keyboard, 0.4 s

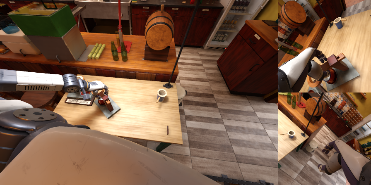R 503 250 232, 0 100 0, -3 0 100, 46, tips 15 16 124, 24 77 125, 7 77 125, -10 40 66, -22 40 59. L -245 576 386, -1 100 1, -73 0 -68, 34, tips 14 -22 124, 23 -71 125, 5 -71 126, -10 -43 56, -22 -42 52. Base. Camera 1559, 0 82 58, 100 0 0

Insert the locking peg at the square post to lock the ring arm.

L> d14 r28 s7 i1 e2 z8 thumb 1 -3 0 index 0 3 0 middle 1 1 0 ring 0 0 4 little 0 2 4
